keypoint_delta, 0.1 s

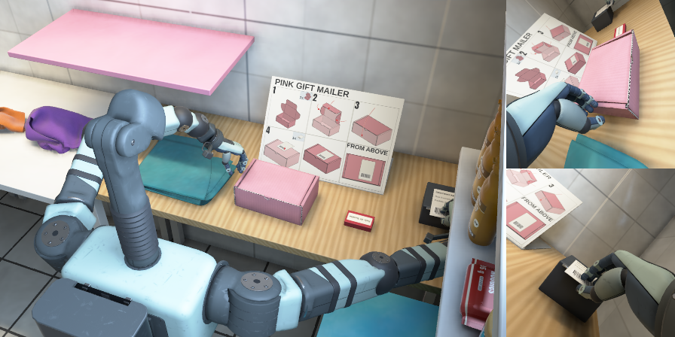R 506 1039 994, -3 77 64, 29 -61 74, 12, tips 13 24 104, 18 44 105, 3 52 105, -11 52 102. L -80 1019 1172, 4 99 -13, -93 -1 -36, 17, tips 13 -24 104, 17 -54 105, 3 -54 105, -11 -55 102. Base. Camera 1920, -2 65 76, 100 3 0

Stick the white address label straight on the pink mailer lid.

R501501501502493507495508490t500506498i499499499m500497499r500499500 L500501500496499499504499502t500500500i500500500m500499500r500500500 B500500500
